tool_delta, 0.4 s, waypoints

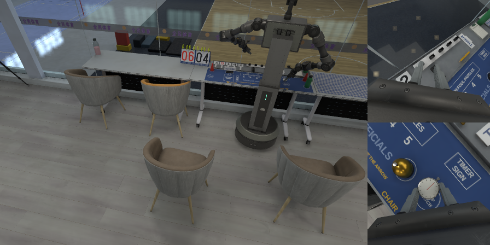R 1191 1469 2385, -32 91 27, 64 0 77, 51. L 813 1308 2750, 63 71 32, 46 0 -89, 27. Base. Camera 2269, 0 67 74, 100 0 0

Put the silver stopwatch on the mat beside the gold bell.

R500500500500500500488 L500500500500500500500 B500500430
